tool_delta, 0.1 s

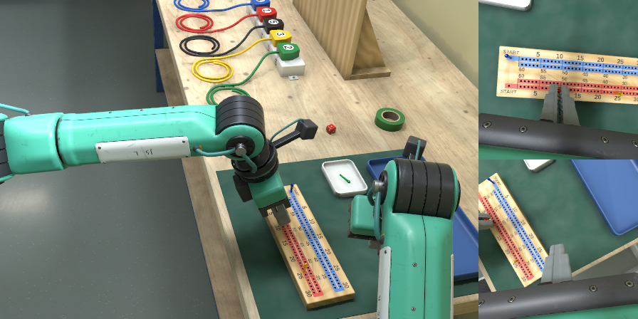R 238 622 549, 5 90 43, 99 0 -11, 0. L 108 675 644, 39 92 7, 20 -1 -98, 4. Camera 721, 4 65 76, 100 -5 0

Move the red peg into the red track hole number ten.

R500500500500500500500 L499500500500500500496
